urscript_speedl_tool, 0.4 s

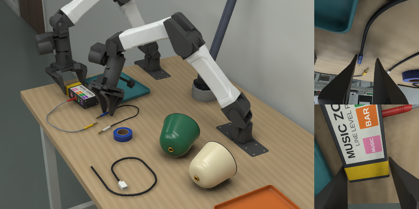R -307 904 1726, 6 100 -6, -80 2 -60, 75. L -166 912 1570, -32 85 -41, 74 -5 -67, 33. Camera 926, 0 49 87, 100 0 0

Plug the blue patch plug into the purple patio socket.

speedl(in_tool([-0.002, 0.008, 0.005, -0.04, -0.01, -0.01]), a=5) # right
rq_move(0) # right
speedl(in_tool([0.000, 0.000, 0.000, 0.01, -0.01, 0.01]), a=5) # left
rq_move(140) # left
